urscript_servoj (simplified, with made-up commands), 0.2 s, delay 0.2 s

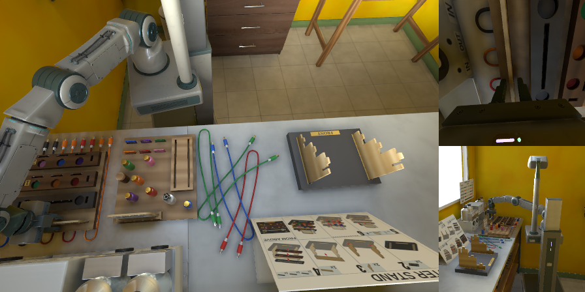R joints -58 71 -2 33 2 76 67, 448 608 44, 1 0 -100, -18 -98 0, 24. Torso joints 501. Base. Camera -61 759 740, -10 -38 -92, -97 25 1
servoj([-1.0157, 1.2472, -0.0395, 0.5685, 0.0290, 1.3252, 1.1740])
rq_move(200)
set_torso([0.501])
set_base([0.000, 0.000, 0.0000])

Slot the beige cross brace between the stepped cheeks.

servoj([-1.0157, 1.2489, -0.0394, 0.5761, 0.0290, 1.3156, 1.1739])
rq_move(255)
set_base([0.000, 0.000, 0.0002])
